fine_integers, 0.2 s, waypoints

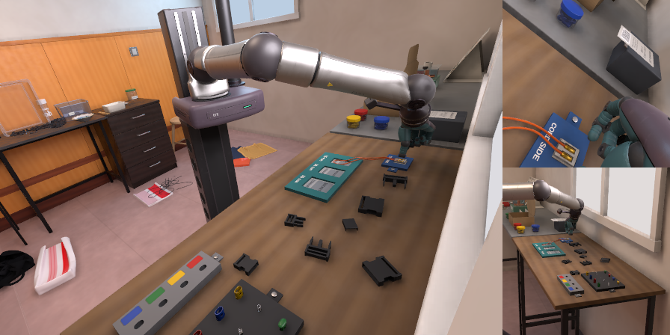R 544 390 38, 0 -1 -100, -33 94 -1, 18, tips 17 24 106, 17 70 107, 6 43 74, -10 40 66, -21 39 59. Base. Camera 927 -310 404, -80 39 -46, 50 86 -13
54419,39043,3846,5304,-30914,106,1757,1692,2401,10616,1724,6980,10734,595,4337,7390,-976,4018,6579,-2150,3897,5868,0,0,0

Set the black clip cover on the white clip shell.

56979,29480,6846,1866,-31336,10,2001,1680,2215,10619,1717,7121,10727,583,4363,7370,-982,4068,6491,-2150,3897,5968,5,-17,0
